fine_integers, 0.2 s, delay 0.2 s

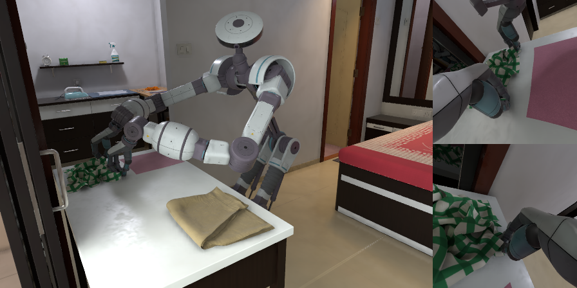R 843 -216 879, 3 -2 -100, 76 -65 3, 0, tips 21 55 150, 30 69 154, 6 64 152. L 819 24 879, 1 -2 -100, -61 80 -3, 0, tips 23 -50 151, 30 -70 153, 6 -69 153. Base. Camera 1135 1309 1394, -51 -80 -30, -84 55 -3
84342,-21597,87908,28269,13021,300,0,2116,5544,15030,3016,6877,15382,640,6444,15169,81858,2432,87913,-10019,29727,-429,0,2255,-5021,15133,2974,-6966,15348,632,-6918,15253,0,0,0

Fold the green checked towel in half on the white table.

84238,-21611,88010,28167,13334,161,0,2416,6944,14430,2924,5529,14862,653,6201,15063,81942,2445,88116,-10022,29725,-441,0,2376,-6809,14434,2929,-5750,14854,653,-6564,15082,-7,-8,-1
